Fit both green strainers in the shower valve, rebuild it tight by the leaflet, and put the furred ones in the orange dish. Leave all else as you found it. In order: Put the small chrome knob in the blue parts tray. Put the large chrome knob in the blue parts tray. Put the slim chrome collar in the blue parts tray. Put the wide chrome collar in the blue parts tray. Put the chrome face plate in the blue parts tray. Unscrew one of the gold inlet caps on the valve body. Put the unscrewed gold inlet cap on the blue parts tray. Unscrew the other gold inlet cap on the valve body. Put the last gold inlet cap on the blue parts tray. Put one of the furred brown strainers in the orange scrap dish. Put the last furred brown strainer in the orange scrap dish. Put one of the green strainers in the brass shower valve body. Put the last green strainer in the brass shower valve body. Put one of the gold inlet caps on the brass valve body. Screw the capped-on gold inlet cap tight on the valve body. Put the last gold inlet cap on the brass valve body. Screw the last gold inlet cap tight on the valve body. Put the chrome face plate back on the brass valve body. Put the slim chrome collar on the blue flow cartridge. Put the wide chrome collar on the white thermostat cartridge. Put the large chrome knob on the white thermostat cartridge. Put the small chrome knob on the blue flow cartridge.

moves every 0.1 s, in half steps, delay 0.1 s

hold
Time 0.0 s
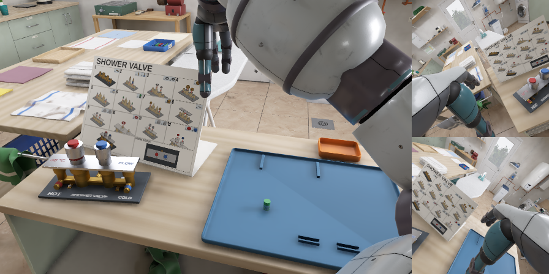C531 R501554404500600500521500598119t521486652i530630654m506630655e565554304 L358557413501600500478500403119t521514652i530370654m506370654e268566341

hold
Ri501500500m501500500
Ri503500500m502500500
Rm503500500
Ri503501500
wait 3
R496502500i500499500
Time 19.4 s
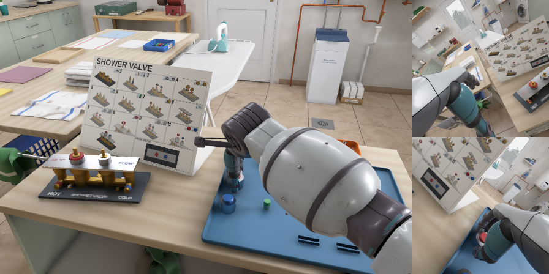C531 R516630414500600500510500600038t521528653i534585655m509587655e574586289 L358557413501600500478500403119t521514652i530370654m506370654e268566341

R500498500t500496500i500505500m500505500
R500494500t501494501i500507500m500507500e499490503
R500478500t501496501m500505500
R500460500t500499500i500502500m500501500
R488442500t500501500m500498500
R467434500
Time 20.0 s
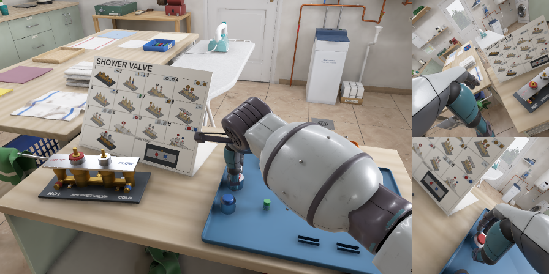C531 R516624414499600500510500600048t521524653i534592655m509593655e574583290 L358557413501600500478500403119t521514652i530370654m506370654e268566341

R439436501e485474536
R414454503e477476550
R400466503e473482558
R397472502e466486565
R397470502e464486563
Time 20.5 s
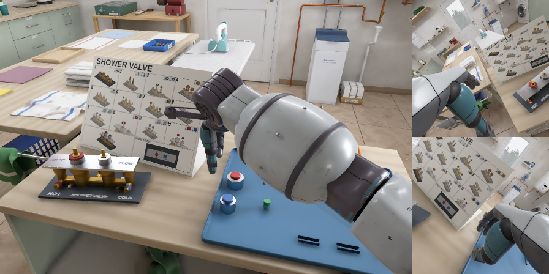C531 R496611413499600500510500600047t521524653i534591655m509591655e568578302 L358557413501600499478500403119t521514652i530370654m506370654e268566341

R397470502e459484566
R397472502500498500500e457482566
R397468502e450478567
R397470502e446478568
R397470502e443480567
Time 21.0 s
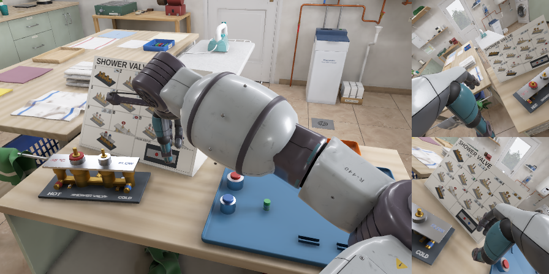C531 R469603413500600500509500600047t521524653i534591655m509591655e556573319 L358557413501600500478500403119t521514652i530370654m506370654e268566341

R397470502e443474563
R397470502
R401470502
R406474501
R420478501e441474545
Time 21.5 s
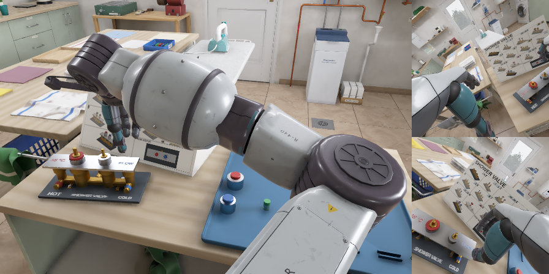C531 R443595413500600500509500600047t521524653i534591655m509591655e540567335 L358557413501600499478500403119t521514652i530370654m506370654e268566341

R439482501
R464488499
R485496498500498500500
hold
hold
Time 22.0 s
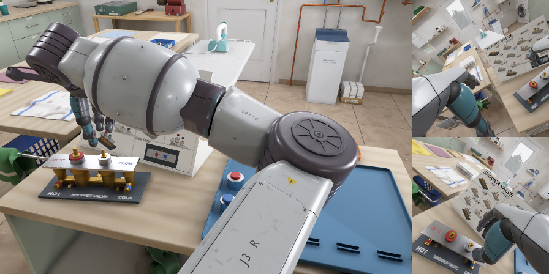C531 R432592413500600500509500600047t521524653i534591655m509591655e533564340 L358557413501600500478500403119t521514652i530370654m506370654e268566341

hold
R498526501t500504500i500496500m500496500
R498554501i500498499m500498499
R499576503t501514498i499493499m500493498
R501574502t500502500i500498500m500499500e508536497
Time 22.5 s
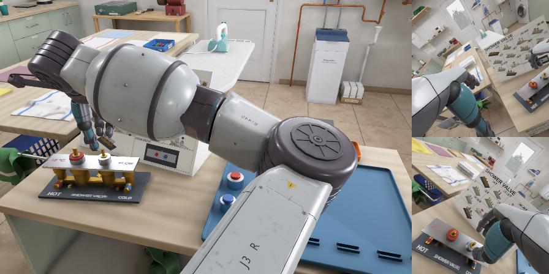C531 R431599413500600500508500600040t522528653i534588654m509588654e534569340 L358557413501600500478500403119t521514652i530370654m506370654e268566341

R500560500t500505499i500497500m500497500e509528496
R499536498t499495501i500501501m500502501e502516499
R499518498
hold
hold
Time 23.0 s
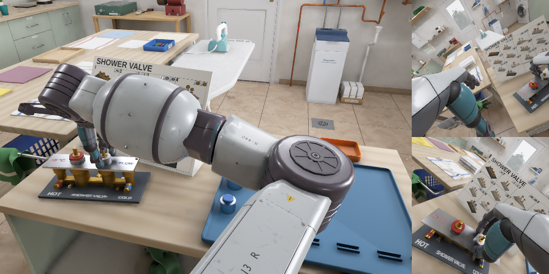C531 R431610414500600500508500600037t521529653i533587655m509587654e534574340 L358557413501600500478500403119t521514652i530370654m506370654e268566341

hold
Rt500503500i500497500m500499500
Rt500506500i500494500m500495500
Rt500506500i500494500
Rt500505500i500494500m500495500
Rt500505500i500494500m500495500
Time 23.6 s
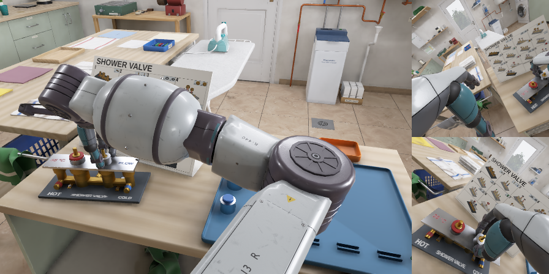C531 R431610414500600500508500600027t521534654i533581655m509583654e534574340 L358557413501600500478500403119t521514652i530370654m506370654e268566341

Rt500499500i500498500m500495500
Ri500499499m500499500
Rt501511497i499494498m500497498
Rt502521494i499491497m500495497
Rt502520495i499491498m500494498
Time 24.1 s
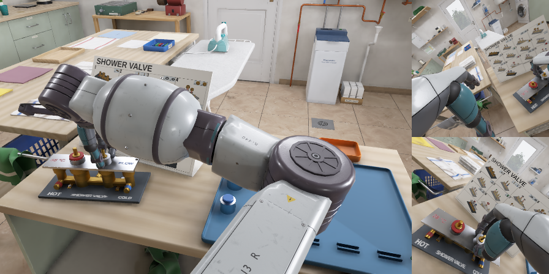C531 R431610414500600500508500600023t521535653i533578655m509580654e534574340 L358557413501600500478500403119t521514652i530370654m506370654e268566341

Ri499490497
R500492500m500493497
R501482502t502518495m499492497
R501470502i498490497
R500460500t503519494
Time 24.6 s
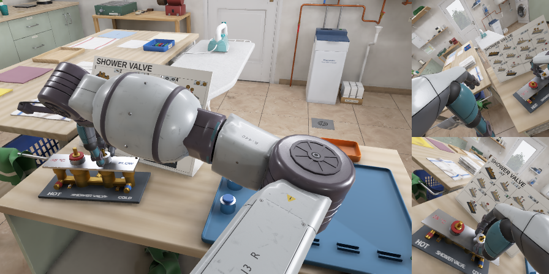C531 R431607414500600500508500600022t521537653i534578655m509580654e534572340 L358557413501600500478500403119t521514652i530370654m506370654e268566341

R500448500t503522494i498489497m500491497
R500444500t503523493i498488496m500490496e494464502
R500460500e496472500
Ri498487496
hold
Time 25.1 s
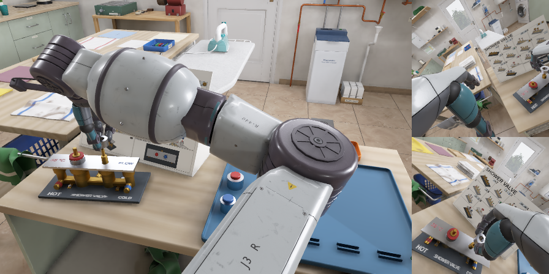C531 R431596413500600500508500600021t521537653i534578655m509580654e533566340 L358557413501600500478500403119t521514652i530370654m506370654e268566341

hold
hold
hold
R525500494500502500500
R551504487500504500500
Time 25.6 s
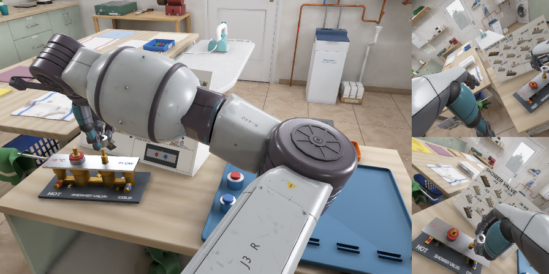C531 R432597413500600500508500600021t521537653i534578655m509580654e534567339 L358557413501600500478500403119t521514652i530370654m506370654e268566341

R581508479500506500500
R600510474500506500500e574514438
R609512473500506500500e578512429
R608514471500506500500e576510423
R606516473500506500500t504523493e569516422
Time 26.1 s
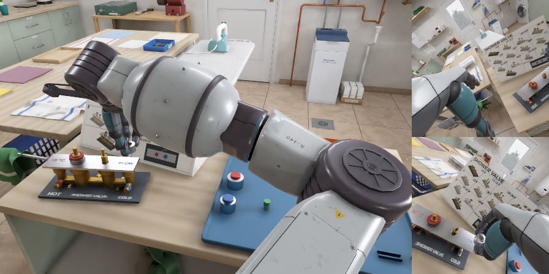C531 R455599408500600501514499599021t521537653i534578655m509580654e553570323 L359557413501600500478500403119t521514652i530370654m506370654e268566341

R606518473498506501500e564518421
R606520473498506501500e560518419
R608518471500506500500e557512414
R608518471499506498500e553508412
R606516473499508498500
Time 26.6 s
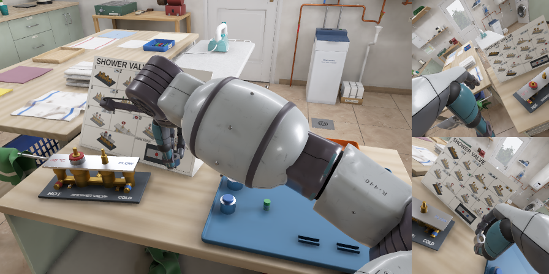C531 R486604400500600501519499598021t521537653i534578655m509580654e569574301 L358557413501600500478500403119t521514652i530370654m506370654e268566341

R605520471497508499500
R606520473498506501500
R609518473500506500500e536508408
R608518471500506500500e532502408
R607518470500506500500
